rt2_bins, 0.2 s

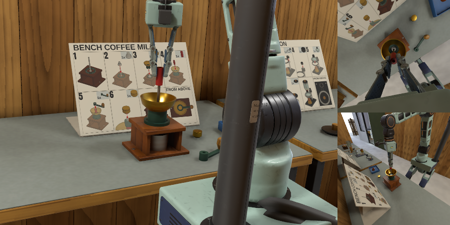R 509 -40 244, 0 0 -100, -38 -92 0, 18. Base. Camera -557 526 506, 83 -47 -31, -47 -88 7

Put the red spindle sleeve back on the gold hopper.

0 128 128 107 128 128 128 233 128 128 128
